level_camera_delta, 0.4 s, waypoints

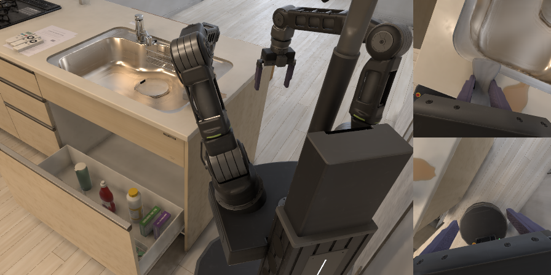R 278 654 1076, 0 100 0, 97 0 23, 110. L -9 730 1114, -14 99 5, 38 1 92, 31. Camera 1641, 3 65 76, 100 -4 0

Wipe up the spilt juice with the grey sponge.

R500500500 L565518540501519499497
